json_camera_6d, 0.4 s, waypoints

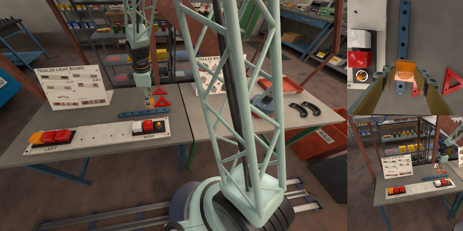R -170 -103 806, -1 61 80, -7 -79 60, 55. Base. Camera 675, 0 -63 -77
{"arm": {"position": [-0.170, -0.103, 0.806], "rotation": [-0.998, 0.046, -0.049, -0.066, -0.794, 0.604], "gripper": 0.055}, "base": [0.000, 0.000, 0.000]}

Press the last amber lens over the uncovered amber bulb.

{"arm": {"position": [-0.106, -0.016, 0.696], "rotation": [-0.992, 0.099, -0.080, -0.127, -0.772, 0.622], "gripper": 0.046}, "base": [0.000, 0.000, 0.000]}
